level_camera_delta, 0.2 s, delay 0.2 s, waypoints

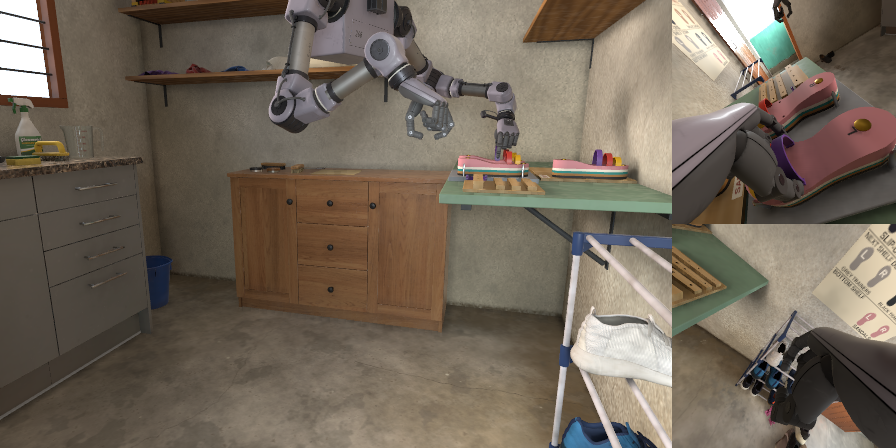R 211 33 1028, 0 100 0, 95 0 -30, 12, tips 15 27 108, 23 65 110, 5 44 74, -11 40 66, -27 38 59. L 611 107 1680, -10 100 -2, 17 3 99, 39, tips 15 -10 125, 24 -82 125, 5 -45 63, -12 -43 56, -28 -40 50. Base. Camera 1049, 0 22 98, 100 0 0

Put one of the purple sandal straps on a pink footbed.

R500500500500500500501t500500500i500500500m500500500r500500500l500500500 L501500501500500500484t500492500i499508500m500501501r500501501l500500500 B500500500
